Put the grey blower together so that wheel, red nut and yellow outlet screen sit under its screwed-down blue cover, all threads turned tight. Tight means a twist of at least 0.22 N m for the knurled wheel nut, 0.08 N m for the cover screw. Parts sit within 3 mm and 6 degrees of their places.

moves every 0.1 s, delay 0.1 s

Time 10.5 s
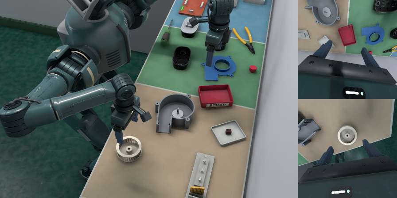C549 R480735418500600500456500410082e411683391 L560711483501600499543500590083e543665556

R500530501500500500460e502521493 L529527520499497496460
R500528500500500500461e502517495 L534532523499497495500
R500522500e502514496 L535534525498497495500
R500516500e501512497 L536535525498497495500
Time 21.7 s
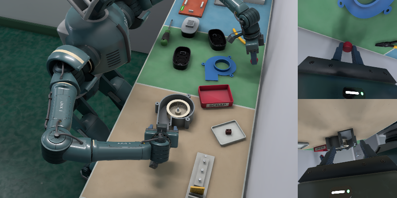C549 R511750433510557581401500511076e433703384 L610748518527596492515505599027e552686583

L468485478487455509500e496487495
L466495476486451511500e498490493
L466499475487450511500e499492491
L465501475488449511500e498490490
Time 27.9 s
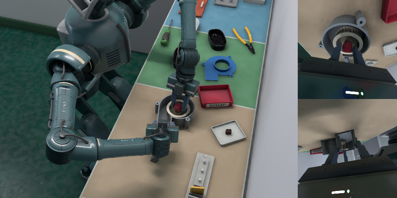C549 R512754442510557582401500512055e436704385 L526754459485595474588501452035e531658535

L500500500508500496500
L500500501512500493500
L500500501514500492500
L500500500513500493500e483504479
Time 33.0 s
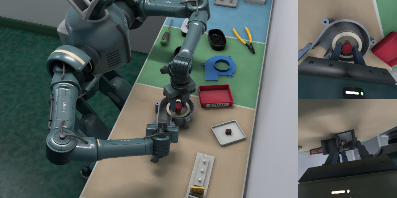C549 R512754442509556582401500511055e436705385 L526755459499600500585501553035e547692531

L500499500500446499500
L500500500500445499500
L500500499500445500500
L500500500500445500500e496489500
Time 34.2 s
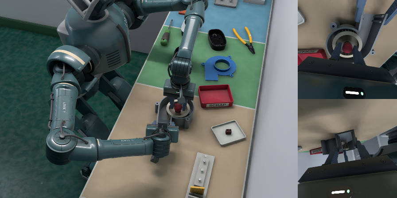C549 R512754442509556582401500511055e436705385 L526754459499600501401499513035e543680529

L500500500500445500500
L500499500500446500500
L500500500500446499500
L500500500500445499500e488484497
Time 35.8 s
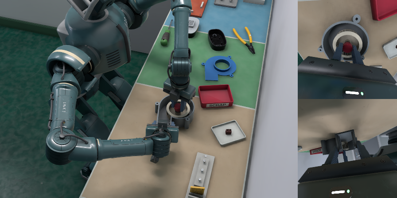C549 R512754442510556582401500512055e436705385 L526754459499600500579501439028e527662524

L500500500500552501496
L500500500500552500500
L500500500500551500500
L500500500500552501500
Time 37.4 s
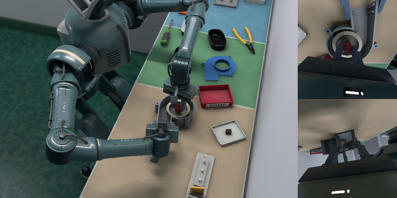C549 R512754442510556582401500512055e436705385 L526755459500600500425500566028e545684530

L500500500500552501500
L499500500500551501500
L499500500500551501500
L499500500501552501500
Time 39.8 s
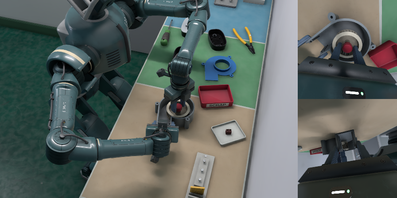C549 R512754442510556582401500511055e436705385 L526755459499600500563500578036e547691531

L500500500500444500500
L500500500500445500500
L500500500500445500500
L500500500500445500500e496489499
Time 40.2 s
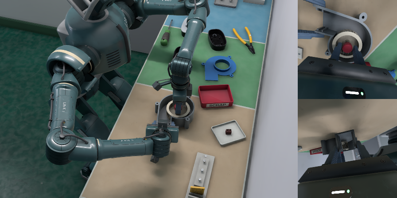C549 R512754442510556582401500511055e436705385 L526755459499600500485500599036e546688530

L500500500500445500500
L500500500500444500500
L500500500500445500500
L500500500500444500500
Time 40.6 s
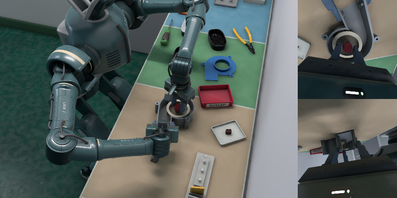C549 R512754442510556582401500511055e436705385 L526755459499600500423499564036e545684530

L500499500500444499500
L500500501500444499500e493486498
L500500500500444500500
L500500500500445500500
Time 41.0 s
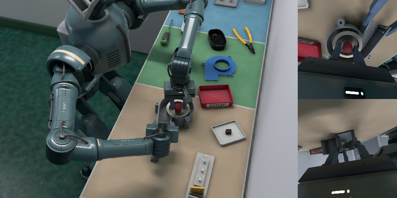C549 R512754442509556582401500511055e436705385 L526755459500600500401500485036e542679530

L500500500500445500500
L500500500500445500500
L500500500500445500500e489485496
L500500500500445500500
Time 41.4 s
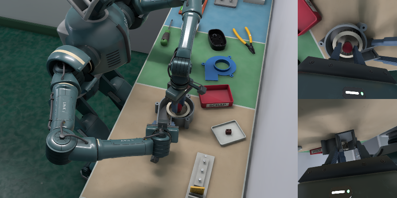C549 R512754442509556582401500511055e436705385 L526755459499600500453500412036e538673528

L500499500500445500500
L500500500500444500500
L500500500501445500500
L500500500501445500500
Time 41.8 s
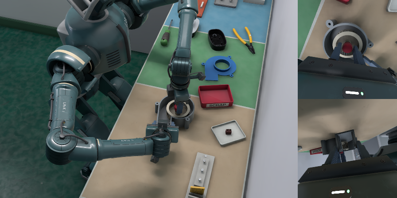C549 R512754442509556582401500511055e436705385 L526755459499600500534501406036e533667526

L500500500500445499500
L500500500500450499496
L500500500500469500500
L500500500500494500500
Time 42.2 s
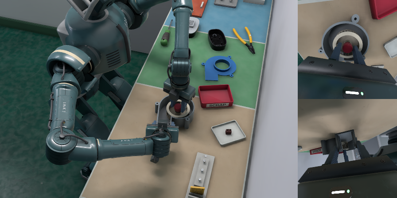C549 R512754442510556582401500511055e436705385 L526755459499600501586501448036e527662524

L500500500500522500500
L500500500500542500500
L501500500500550501496
L500500501500551501500
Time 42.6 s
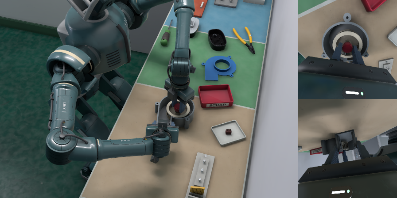C549 R512754442510556582401500511055e436705385 L526755459499600501549501413028e532666526

L500500500500551500496
L500500500500552500500
L500500500500552500496e510510504
L500500500500552500500
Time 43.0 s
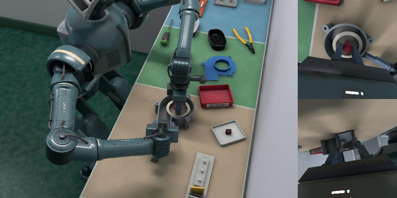C549 R512754442509556582401500511055e436705385 L526755459500600501474500403028e537671528

L500500500500551501500
L500500501500552501500
L500500501500552501500
L500500501500552501500
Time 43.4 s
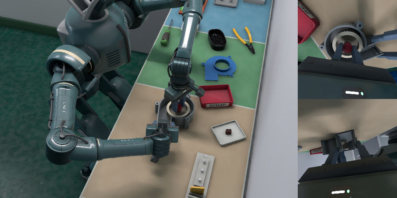C549 R512754442510556582401500512055e436705385 L526755459499600500414500450028e541677529

L500500500500552501500e505509502
L500500500500551501500
L500500500500551501500
L500500501500552501500
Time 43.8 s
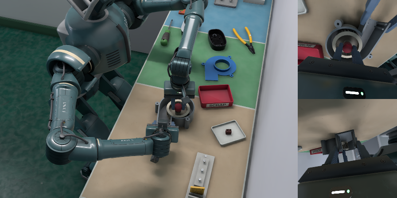C549 R512754442510556582401500512055e436705385 L526755459500600500401500515028e543680529

L500500501500551501500
L500500501501552501500
L500500501501552501500
L500500500501552501500e502507500
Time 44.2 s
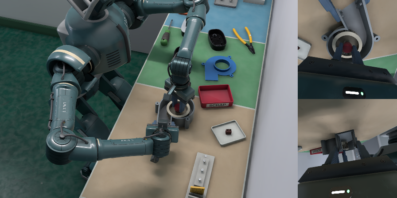C549 R513754442510556582401500512055e436705385 L526755459500600500440500580028e545685530

L500500500501552500500
L500500500501552500500
L500500500501552501500
L500500500501552500500
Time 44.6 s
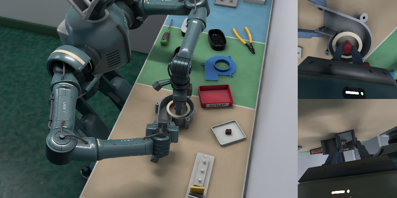C549 R513754442510556582401500512055e436705385 L526755459499600500513500599028e546688531

L500500500500552500500
L500500500500552500500e501504500
L500500500501553500500
L500500500500552500500
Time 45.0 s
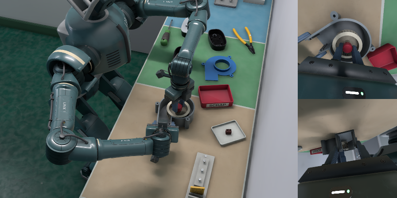C549 R513754442510556582401500512055e436705385 L526755459499600500579501561028e547692531

L500500500500552500500
L500500500500548500500
L499500500500531500500
hold
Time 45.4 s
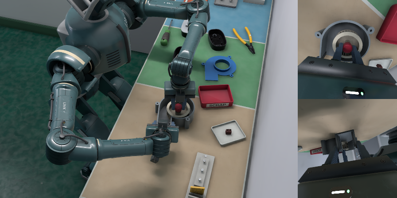C549 R513754442510556582401500512055e436705385 L527755459499600500600501494028e548695531

hold
hold
L500500500500499500510
L500500500500494500508
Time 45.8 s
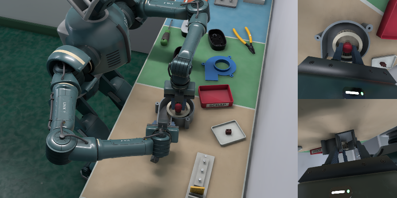C549 R513754442510556582401500512055e436705385 L526755459499600500600501490033e548695531

L500500500500475500500
L500500500500456500500e499492501
L500500500500447500500
L500500500500445500500
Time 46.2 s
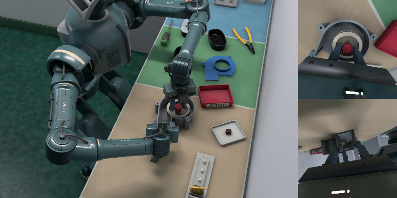C549 R513754442510556582401500512055e436705385 L526755459499600500594501535036e548693531

L500500500500445500500
L500500500500444500500
L500500500500444500500
L500500500500444500500e496489498
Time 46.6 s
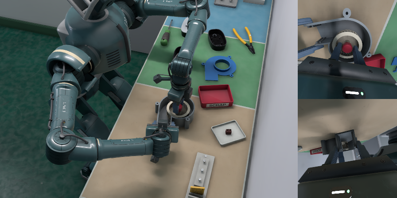C549 R513754442510556582401500512055e436705385 L526755459499600500527500596036e547690531

L500500500500444500500
L500499500500444499500
L500499500500445500500
L500500500500445500500
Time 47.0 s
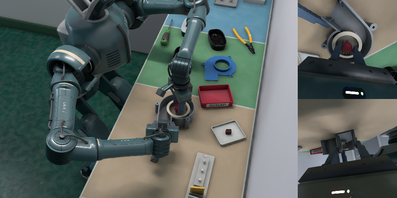C549 R512754442510556582401500512055e436705385 L526755459499600500456500590036e546687530

L500500500500444500500
L500500500500444500500e495488498
L500500500500445500500
L500500500500445499500
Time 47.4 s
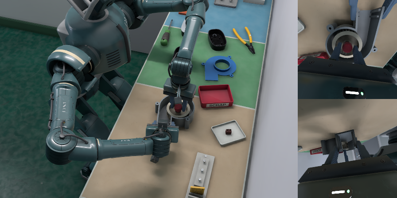C549 R512754442510556582401500512055e436705385 L526755459499600500404499527036e544683530

L500500500500445500500
L500500500500445500500
L500500500500444500500e491486497
L500500500500444500500
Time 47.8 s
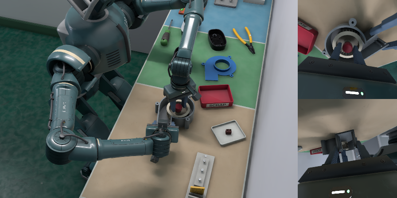C549 R512754442510556582401500512055e436705385 L526755459499600500421499438036e541676529

L500499500500445500500
L500500500500445500500
L500500500501445500500
L500500500501444500500
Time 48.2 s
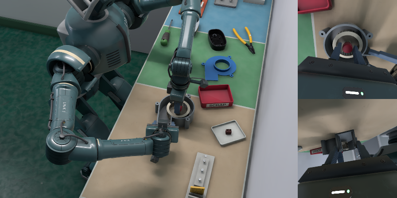C549 R512754442510556582401500512055e436705385 L526755459499600500492500400036e536671527

L500499499500445499500
L500500500500445499500
L500500500500444500500
L500500500500449500496e483486494
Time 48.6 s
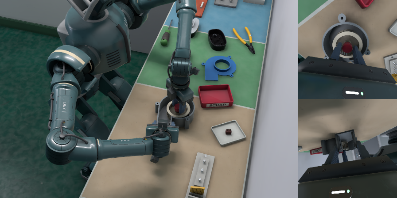C549 R512754442510556582401500512055e436705385 L526755459499600500569501427036e531665525

L500500500500469500500
L500500500500494500496
L500500500500522500500
L500500500500542500496
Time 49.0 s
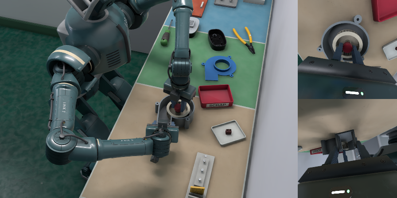C549 R512754442510556582401500512055e436705385 L526755459499600500582501443028e528663524

L500500500500551500500
L500500500500552500496
L500500500500552501500
L500500500500552501505
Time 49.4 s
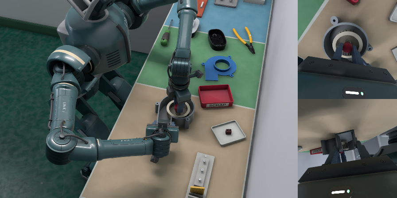C549 R512754442510556582401500512055e436705385 L526755459499600500521500402028e534668526

L500500500500552500500
L500500500500552500500
L500500500500552500500
L500500500500552500500
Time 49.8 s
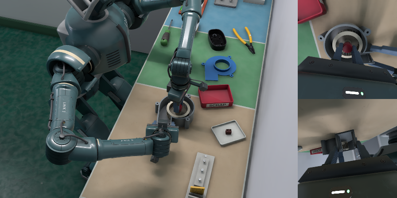C549 R512754442510556582401500512055e436705385 L526755459499600500447500415027e539674528

L500500500500552501500e506509502
L500500500500553501500
L500500500500553500500
L500500500500552500500
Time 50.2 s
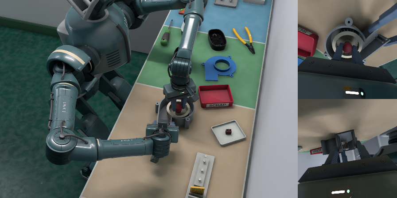C549 R513754442510556582401500512055e436705385 L526755459500600500401500488027e543680529

L500500500500552501500
L500500500500553501500
L500500500500553500500
L500500500501552500500
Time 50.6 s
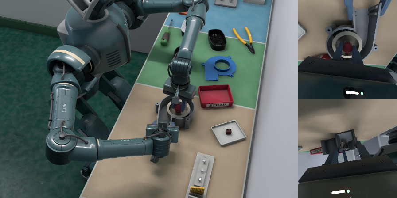C549 R513754442510556582401500512055e436705385 L527755459500600500421500562027e545685530

L500500500501552501500e502507500
L500500500500553501500
L499500501500552501500
L500500501501552500500
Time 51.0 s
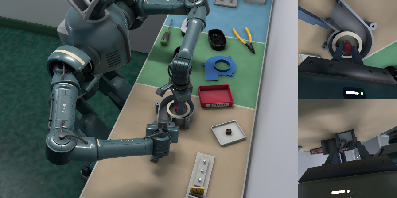C549 R512754442510556582401500512055e436705385 L527755459499600500487500599027e546688531

L500500500501553500500
L500500500501552501500
L500500500501552500500e501504500
L500500501500552500500
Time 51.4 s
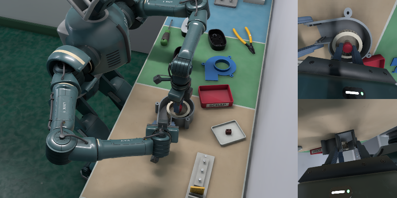C549 R512754442510556582401500512055e436705385 L526755459499600500562500579027e547692530

L500500500500552500500
L500500500500551500500
L500500500500544500500
L500500500500536500500
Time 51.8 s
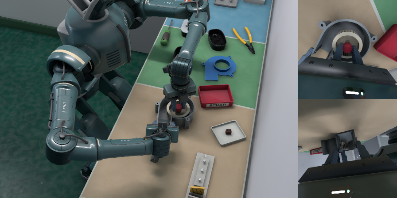C549 R512754442510556582401500512055e436705385 L526755459499600500597501524027e548694531

L500500500500525500500
L500500500500516500500
L500500500500509500500
hold
